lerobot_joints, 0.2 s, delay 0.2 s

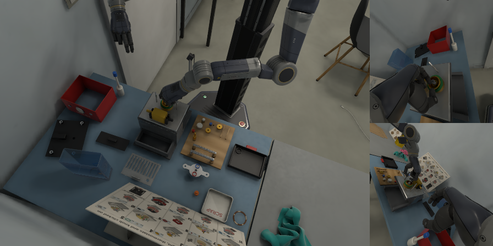R joints 80 35 -66 89 79 -80 -64, 460 -275 312, 15 21 -97, 55 79 26, 43, tips 16 18 125, 24 76 126, 7 75 126, -10 40 66, -21 39 59. L joints 25 26 -66 80 31 -56 -2, 476 -11 195, -9 -6 -99, -76 64 3, 4, tips 18 -33 106, 18 -61 108, 7 -43 72, -10 -41 61, -22 -40 56. Torso joints 810. Base. Camera 898 404 1068, -38 -30 -88, -67 74 4
{"right_j1.pos": 80.0, "right_j2.pos": 34.7, "right_j3.pos": -65.8, "right_j4.pos": 89.4, "right_j5.pos": 79.2, "right_j6.pos": -79.7, "right_j7.pos": -64.5, "right_grip.pos": 44, "right_thumb_x.pos": 15.5, "right_thumb_y.pos": 17.8, "right_thumb_z.pos": 124.5, "right_index_x.pos": 24.1, "right_index_y.pos": 75.7, "right_index_z.pos": 125.5, "right_middle_x.pos": 6.5, "right_middle_y.pos": 75.0, "right_middle_z.pos": 125.6, "right_ring_x.pos": -9.8, "right_ring_y.pos": 40.3, "right_ring_z.pos": 65.7, "right_little_x.pos": -21.4, "right_little_y.pos": 38.6, "right_little_z.pos": 59.0, "left_j1.pos": 25.4, "left_j2.pos": 26.1, "left_j3.pos": -65.6, "left_j4.pos": 80.0, "left_j5.pos": 30.7, "left_j6.pos": -56.0, "left_j7.pos": -1.7, "left_grip.pos": 4, "left_thumb_x.pos": 17.6, "left_thumb_y.pos": -33.3, "left_thumb_z.pos": 105.8, "left_index_x.pos": 17.9, "left_index_y.pos": -61.4, "left_index_z.pos": 108.0, "left_middle_x.pos": 6.6, "left_middle_y.pos": -43.5, "left_middle_z.pos": 72.2, "left_ring_x.pos": -10.3, "left_ring_y.pos": -40.9, "left_ring_z.pos": 61.1, "left_little_x.pos": -22.1, "left_little_y.pos": -39.9, "left_little_z.pos": 55.5, "t1.pos": 810.4, "forward.pos": 0.0, "left.pos": 0.0, "turn_left.pos": 0.0}

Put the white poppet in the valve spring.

{"right_j1.pos": 80.0, "right_j2.pos": 34.7, "right_j3.pos": -65.8, "right_j4.pos": 89.4, "right_j5.pos": 79.2, "right_j6.pos": -79.7, "right_j7.pos": -64.5, "right_grip.pos": 44, "right_thumb_x.pos": 15.6, "right_thumb_y.pos": 17.8, "right_thumb_z.pos": 123.7, "right_index_x.pos": 24.1, "right_index_y.pos": 75.7, "right_index_z.pos": 125.5, "right_middle_x.pos": 6.5, "right_middle_y.pos": 74.3, "right_middle_z.pos": 124.8, "right_ring_x.pos": -9.8, "right_ring_y.pos": 40.2, "right_ring_z.pos": 65.8, "right_little_x.pos": -20.8, "right_little_y.pos": 38.6, "right_little_z.pos": 58.9, "left_j1.pos": 25.6, "left_j2.pos": 26.6, "left_j3.pos": -65.2, "left_j4.pos": 82.0, "left_j5.pos": 30.8, "left_j6.pos": -58.1, "left_j7.pos": -1.2, "left_grip.pos": 5, "left_thumb_x.pos": 17.6, "left_thumb_y.pos": -33.2, "left_thumb_z.pos": 106.8, "left_index_x.pos": 17.7, "left_index_y.pos": -61.2, "left_index_z.pos": 108.0, "left_middle_x.pos": 6.6, "left_middle_y.pos": -43.5, "left_middle_z.pos": 74.2, "left_ring_x.pos": -10.3, "left_ring_y.pos": -40.8, "left_ring_z.pos": 64.5, "left_little_x.pos": -21.2, "left_little_y.pos": -39.9, "left_little_z.pos": 58.4, "t1.pos": 810.5, "forward.pos": 0.0, "left.pos": 0.1, "turn_left.pos": 0.0}
